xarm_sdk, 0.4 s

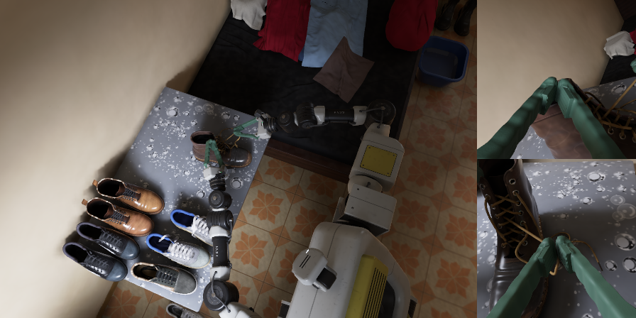R 673 -503 118, 84 25 -49, 30 -95 2, 1. L 741 -382 190, 53 -85 4, -58 -40 -71, 0. Camera 352 135 1540, 17 -34 -93, -93 -38 -4
right.set_servo_cartesian([673.3, -503.3, 118.3, 177.4, -60.6, 19.6])
right.set_gripper_position(7)
left.set_servo_cartesian([740.6, -381.6, 190.0, -86.9, -44.9, -150.0])
left.set_gripper_position(0)

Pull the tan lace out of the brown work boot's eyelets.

right.set_servo_cartesian([696.0, -573.0, 111.8, 178.5, -57.1, 25.8])
right.set_gripper_position(0)
left.set_servo_cartesian([742.1, -380.4, 181.2, -88.2, -44.9, -149.0])
left.set_gripper_position(3)
